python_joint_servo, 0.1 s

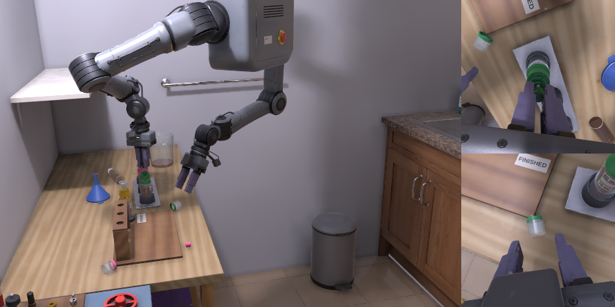R joints 3 10 -76 94 -6 -50 9, 182 182 74, 15 54 -83, 96 -27 0, 46. L joints 60 52 -95 117 -71 -29 76, 322 233 157, 0 0 -100, 96 26 0, 14. Torso joints 657. Base. Camera -843 1400 717, 53 -79 -31, -84 -55 -3
right.servo_j([0.059, 0.179, -1.328, 1.638, -0.103, -0.879, 0.161])
right.gripper.move(0.046)
left.servo_j([1.039, 0.911, -1.658, 2.038, -1.239, -0.509, 1.322])
left.gripper.move(0.014)
torso.move(0.657)
base.move(0.000, 0.000, 0.000)

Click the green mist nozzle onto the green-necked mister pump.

right.servo_j([0.058, 0.181, -1.328, 1.643, -0.103, -0.881, 0.161])
left.servo_j([1.039, 0.900, -1.693, 2.011, -1.193, -0.518, 1.296])
left.gripper.move(0.000)
torso.move(0.656)
